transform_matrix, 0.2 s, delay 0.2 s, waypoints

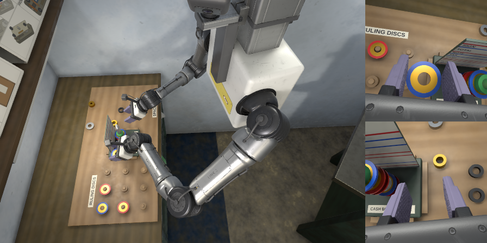R 462 -219 978, 76 -10 -64, -13 -99 0, 50. L 555 -15 1020, 73 -22 -65, -29 -96 0, 52. Base. Camera 391 515 2068, -15 -49 -86, -95 30 -1
right matrix: 0.635 -0.134 0.761 0.462 -0.087 -0.991 -0.101 -0.219 0.767 -0.002 -0.641 0.978; gripper: 0.050
left matrix: 0.618 -0.293 0.729 0.555 -0.188 -0.956 -0.225 -0.015 0.763 0.002 -0.646 1.020; gripper: 0.052
base: 0.000 0.000 0.000

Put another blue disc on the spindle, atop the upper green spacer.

right matrix: 0.615 -0.283 0.736 0.455 -0.184 -0.959 -0.215 -0.292 0.767 -0.003 -0.642 0.941
left matrix: 0.577 -0.433 0.692 0.525 -0.276 -0.901 -0.334 -0.076 0.769 0.001 -0.640 1.082; gripper: 0.047
